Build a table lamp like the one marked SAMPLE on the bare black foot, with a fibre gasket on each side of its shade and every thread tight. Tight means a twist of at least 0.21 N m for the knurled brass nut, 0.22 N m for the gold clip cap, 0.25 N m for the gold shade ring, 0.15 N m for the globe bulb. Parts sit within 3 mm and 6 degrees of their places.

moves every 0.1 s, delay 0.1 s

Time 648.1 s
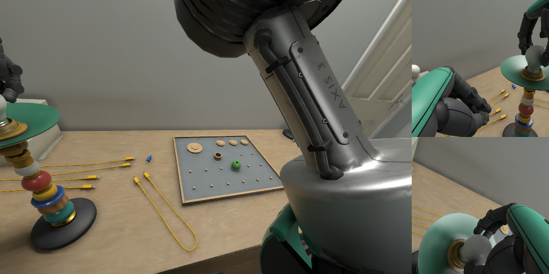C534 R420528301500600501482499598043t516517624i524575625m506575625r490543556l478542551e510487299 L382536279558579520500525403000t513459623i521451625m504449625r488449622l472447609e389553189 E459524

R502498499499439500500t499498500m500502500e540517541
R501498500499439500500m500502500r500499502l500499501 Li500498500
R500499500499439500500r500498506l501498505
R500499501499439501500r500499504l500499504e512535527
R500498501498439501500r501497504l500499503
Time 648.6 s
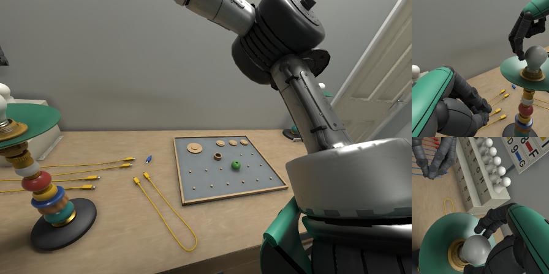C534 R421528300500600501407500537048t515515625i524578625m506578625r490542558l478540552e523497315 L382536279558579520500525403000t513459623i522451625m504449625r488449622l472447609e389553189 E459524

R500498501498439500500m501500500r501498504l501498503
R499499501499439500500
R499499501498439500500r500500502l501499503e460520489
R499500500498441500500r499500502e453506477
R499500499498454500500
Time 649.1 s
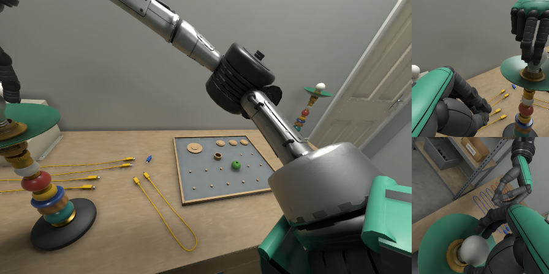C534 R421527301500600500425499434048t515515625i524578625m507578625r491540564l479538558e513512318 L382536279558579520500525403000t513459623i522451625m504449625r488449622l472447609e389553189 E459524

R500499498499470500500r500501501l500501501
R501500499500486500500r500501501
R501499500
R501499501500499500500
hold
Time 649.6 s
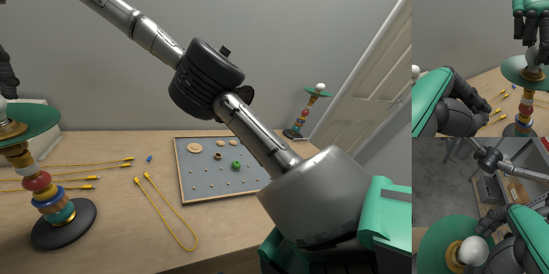C534 R421528301499600498464498407048t515515625i524578625m507578625r490540566l479539559e500513310 L382536279558579520500525403000t513459623i522451625m504449625r488449622l472447609e389553189 E459524

hold
R500500499t500503500i500497500m500497500
R500500499500501500500t500505500i500495500m500495500
Rt500505500i500495500
Rt500502500i499500500m499500500
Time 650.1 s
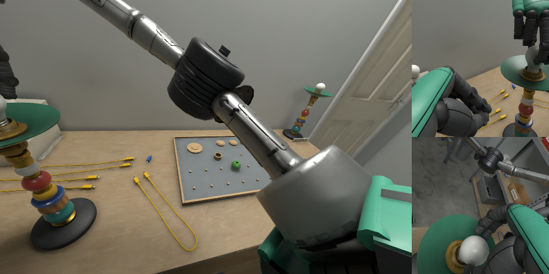C534 R421528301499600498464498407044t515516625i524575625m507576625r490540566l479539559e500513310 L382536279558579520500525403000t513459623i522451625m504449625r488449622l472447609e389553189 E459524

Rt500506499i500499500m500499500r500500499l500500499
Rt501512498i499496499m500497499r500500497l501500497
Rt501514497i500494499m500495498
Rr500500497l501501497
Rt501515498i499492499m500493499r500500497l501500497 Li501498500
Rl500500498
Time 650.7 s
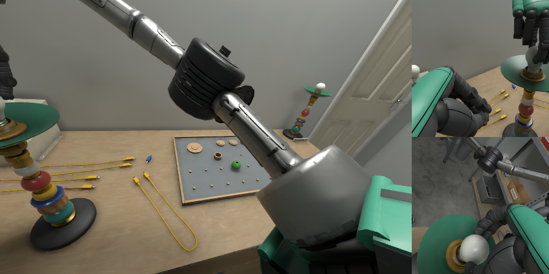C534 R421528301499600498463498407039t515519624i524574625m506573624r490540562l479539556e500513310 L382536279558579520500525403000t513459623i522451625m504449625r488449622l472447609e389553189 E459524

R500499499500501500500m500494499r500500497l500500498
R500500499500508500500t501515497i499493499l500500498
R500500499500519500500t501514497i500495499m500496498r500501497l500501498
R501500499501537500500t501512498m500497499l500501498e537498524
R501501499501552500500t501511498i500496499r500501498e549490524
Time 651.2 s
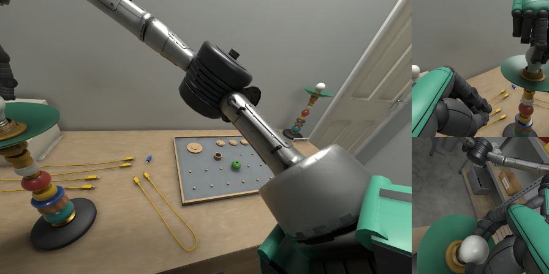C534 R420528301500600499446499416039t515519624i524573625m507572625r490541558l479540553e504513313 L382536279558579520500525403000t513459623i522452625m504449625r488449622l472447609e389553189 E459524

R501501499500559500500t502512498r500501498l500501499
R500501499500560500500t502513498i499495499m499496499l500501499e539474504
R500502499501560500500t503514498m499495499r499501499
R500502499501559500500i499494499r499502499
R499503499501559500500t504514497e497464476
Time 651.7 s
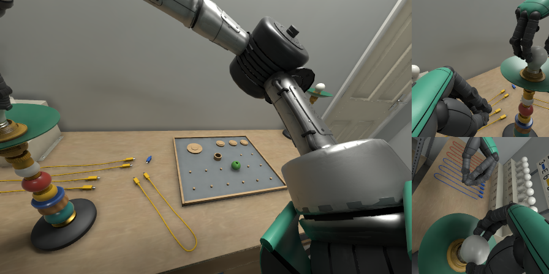C534 R420528301499600500402499518038t513519624i524573625m506573625r490542556l478541551e525499317 L382537280558579520500525403000t513459623i522452625m504449625r488449622l472447609e389554189 E459524

R499503499501560500500
R499503500502561500500e473468461
R499503500502561499500t504514498m500494499 Li500498500
R499503500502561498500t504515498i499493499e456486455
R498502500501560499500
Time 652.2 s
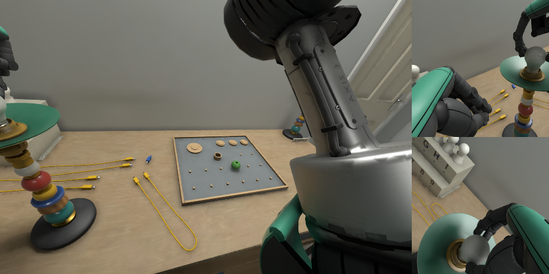C534 R420528301499600501461499592038t514520624i524573625m506573625r490543556l478541551e515486302 L382536279558579520500525403000t513459623i522452625m504449625r488449622l472447609e389554189 E459524

R498502499501555499500e450519472 Li500498500
R499503499501549498500
R499504500500543498500t504513498
R499504499500534498500
R499503499501523499500t504512498i499494499
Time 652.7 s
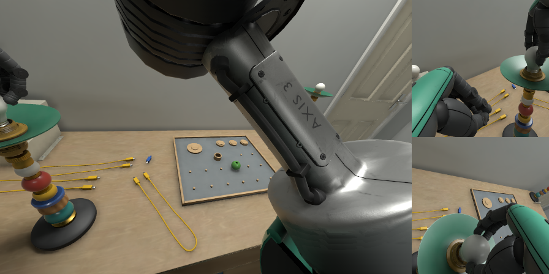C534 R420528301501600501548499588038t514520624i523573625m506573625r490543556l478541551e493491285 L382537280558579520500525403000t513459623i522451625m504449625r488449622l472447609e389554189 E459524

R499503499501511499500
Ri499493499
Rt503513498
R499503499499500500500t503514497i499492499
hold
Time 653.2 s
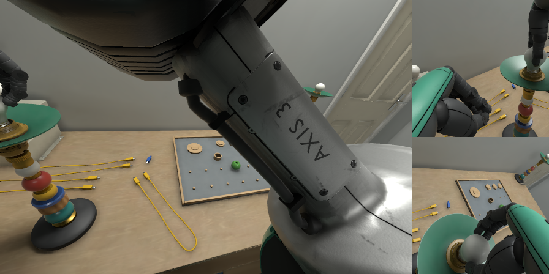C534 R420528301501600502561498579039t515520624i523574625m506573625r490543556l478541551e488492275 L382537279558579520500525403000t513459623i522451625m504449625r488449622l472447609e389554189 E459524

hold
R499500501500500500500
Li501498500
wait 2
R500500500500500500500
hold
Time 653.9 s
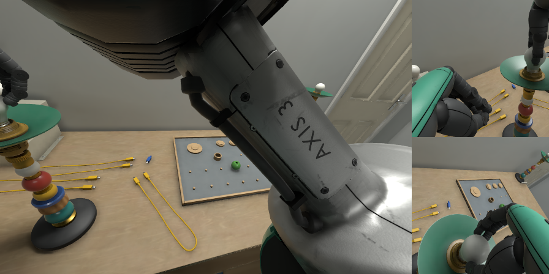C534 R420528301500600502561499579038t515520624i523574625m505573625r490543556l478541551e489491275 L382536279558579520500525403000t513459623i522452625m504449625r488449622l472447609e389554189 E459524

hold
hold
R499502499499491498500t503512498i500493499e505497506
R499503499499479498500t501505499i500497499m500498499e514491518
R499503499499462499500t499500500i500501500m500501500e529489539
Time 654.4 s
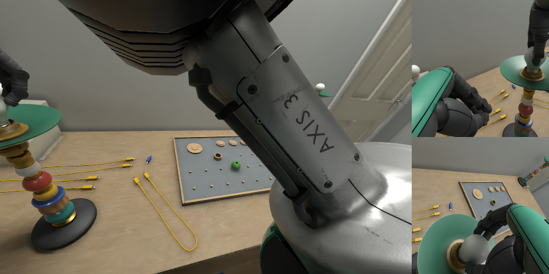C534 R421528301501600502550498587039t515519624i523574625m505573625r490543556l478541551e492489279 L382537280558579521500525403000t513459623i522452625m504449625r488449622l472447609e389554189 E459524

R499502499499448500500t499499500e539494554
R499500500499441500500t499498500i500502500m500502500
R500499500499439500500t500498500i500502500m500502500 Li500498500
R502498499499439500500t500498500i500503500m500503500
R502498499499439500500t500498500
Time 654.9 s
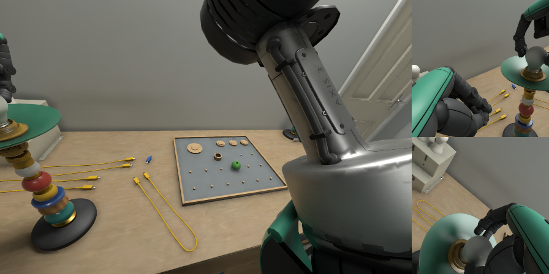C534 R420529301500600501460499592045t515516624i523576625m505576625r490543556l478541551e509488300 L382537279558579520500525403000t513459623i522452625m504449625r488449622l472447609e389554189 E459524

R501499500499439500500t500499500r500499502l500499501 Li500498500
R500499501499439500500m501501500r501496504l501497503e524533533
R500499501498440500500r500499505l501498505
R500499500498440500500r500499503
R500499501498439501500r500501504e485533510
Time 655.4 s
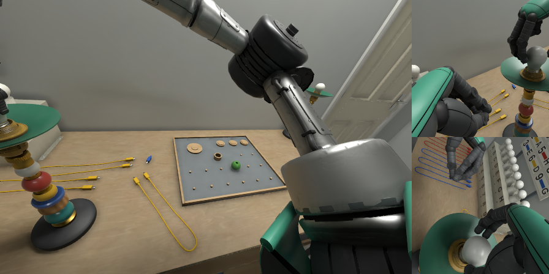C534 R420529300500600501400499506048t515515624i523578625m506578625r490541560l479539555e523502318 L382537279558579520500525403000t513459623i522451625m504449625r488449622l472447609e389554189 E459524

R500499501499438500500r500501503l500501503
R499499501499438500500r500501503l500500504
R499500500498441500500r500500502l500500502e452506477
R500500499498455500500l500500501
R501499498499470500500r500499501l501500501
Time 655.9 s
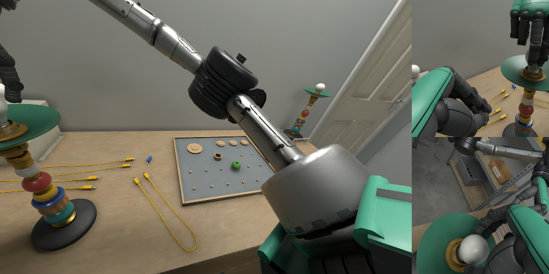C534 R420529301499600499447499415048t515515624i523578625m506578625r490542564l478539559e507515316 L382537280558579520500525403000t513459623i522451625m504449625r488449622l472447609e389554189 E459524

R501501499499485499500
R500500500r500499501
Rr500499501
Li501498500
Rt500503500i500497500m500497500
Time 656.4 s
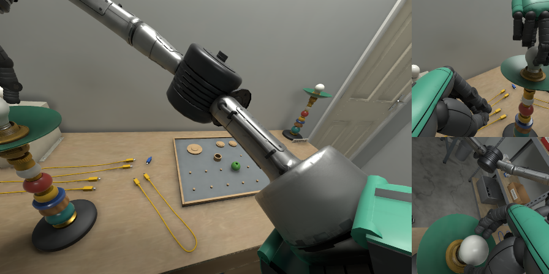C533 R420529301500600498463498407048t515515624i523578625m506578625r490540566l479539560e499514310 L382538280558579520500525403000t513459623i522451625m504449625r488449622l472447609e389554189 E459524

R501499500501499500500t500505500i500495500m500495500
R501500501501501501500m500495500 Li500497500
R501500500501509501500t500501500i501500500m500500499
R501500500500519500500t500505499i500499499m500499499r500500499l500500499
R501500500500537500500t501511498i500496499m500497499r500500497l500500497e536499524
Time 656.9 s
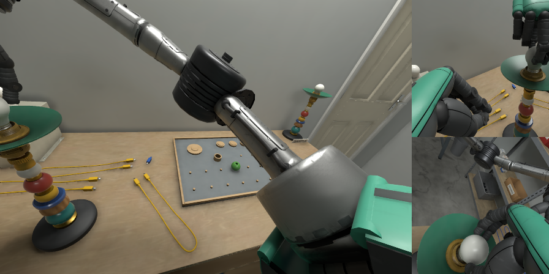C533 R420529301499600499452499413042t514518624i524575625m506574625r490540566l479539560e504515314 L382538280558579520500525403000t513459623i522451625m504449625r488449622l472447609e389554189 E459524

R501500499500552500500t502513498i499494499m500495499
R501501499500559500500r500500497l501500497e547484516
R501500498501560501500t503513498i499492499m500494499r500500497l501501497
R501501497501559501500
R500502498501558501500m500494499r500500497l500500498e513464485
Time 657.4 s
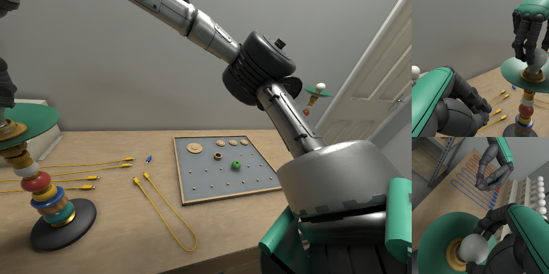C534 R421528301499600500400499496038t513520624i524574625m506573625r490540561l479540555e523504320 L382536279558579520500525403000t513459623i522451625m504449625r488449622l472447609e389553189 E459524

R499502499501559501500i499492499r500500497l500500498
R499502499501560501500
R499502499501561500500t504514498r500501498l500501498e473470464
R499502500501561499500
R499502500501561499500e457485456
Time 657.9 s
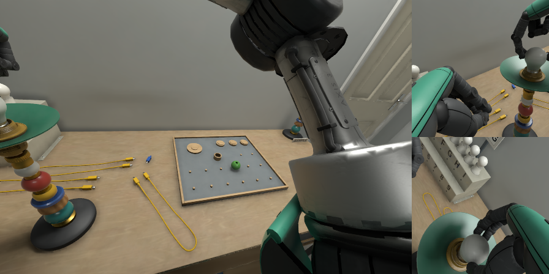C534 R421528301498600501441498581038t513520624i524573625m506573625r490540558l479540552e519490308 L382536279558579520500525403000t513459623i522451625m504449625r488449622l472447609e389554189 E459524

R499502499502560499500r499501499l500501499
R498501499502555499500e451514468
R498502499501550499500
R499504500500544499500t505514498r500501499
R499504500501534499500
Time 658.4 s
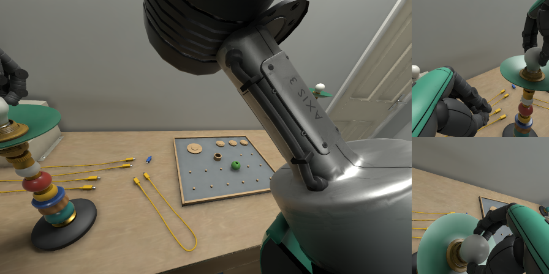C534 R421529301500600501537499593038t512520624i524573625m506573625r490541557l478542551e496491290 L382537280558579520500525403000t513459623i522451625m504449625r488449622l472447609e389554189 E459524

R499502499501522499500 Li500498500
R499502499500510499500
R499502500
hold
hold
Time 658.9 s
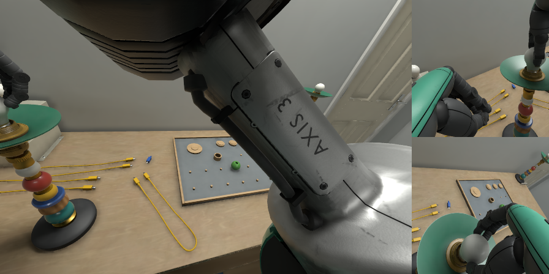C534 R421529301501600502560498580038t514520624i524574625m506573625r490542556l478542551e489492276 L382537280558579520500525403000t513459623i522451625m504449625r488449622l472447609e389554189 E459524

R499502500500491499500t503508499i499495499m500496499
R499502500500480499500t501501500i500499500m500499500e516490517
R499503501499463499500t500499500i500501500m500501500e528491539
R498502501499448500500t499499500i500501500m500502500e538496554
R499499500499440501500t499499500i500502500m500502500
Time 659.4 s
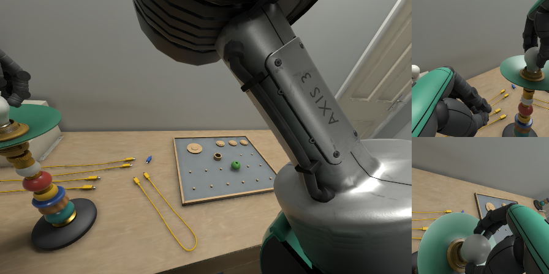C534 R420529301501600502525498597042t514518624i524575625m506574625r490542556l478542551e496488284 L382537280558579521500525403000t513459623i522451625m504449625r488449622l472447609e389554189 E459524

R501497499499439500500t499498500i500503500m500502500e545505549
R502497499500439500500t499498500m500502500
R501499499499439500500i500502500
R501499500499439500500t500499500m500502500r500499502l500499502e533526537
R500499501499440500500t501500500r500498506l500499503
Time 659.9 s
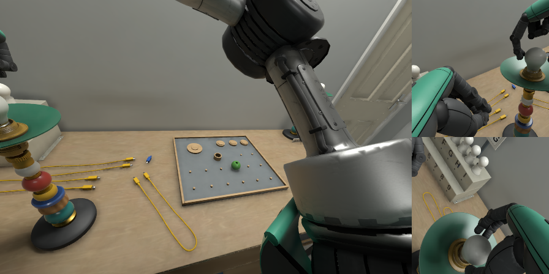C534 R420529301499600501424498565047t513515624i524578625m506577625r490542556l478542551e517493310 L382536279558579521500525403000t513459623i522451625m504449625r488449622l472447609e389554189 E459524

R500499500499441500500l501497504
R500499501499441500500t501500500l501499505e499533517
R500499501499440500500t501500500r500500502
R500498501499440500500r500500502l500500503
R499499500498439500500r500500502
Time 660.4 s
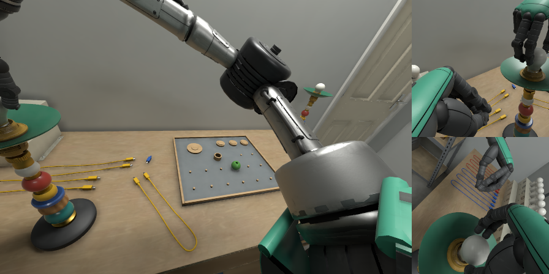C534 R421529301499600501407499464048t515515624i524578625m506578625r490540563l479540557e521509321 L382537280558579520500525403000t513459623i522451625m504449625r488449622l472447609e389554189 E459524

R499500500498440499500r500500502l500500502e452507477
R499501499499453499500r500500502
R500499498499469500500
R501500499499484500500r500500501
hold
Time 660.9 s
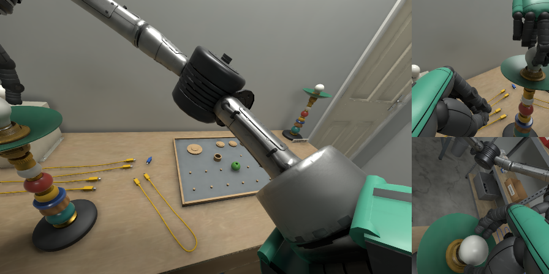C533 R420530301499600499462498407048t515515624i524578625m506578625r490540566l478539560e501515312 L382538280558579520500525403000t513459623i522451625m504449625r488449622l472447609e389554189 E459524

hold
hold
Rt500502500i500498500m500498500 Li501498500
R501500499500501499500t500505500i500495500m500495500
R501500499500508499500
R500500500500519500500t501500500i500499500m500499500
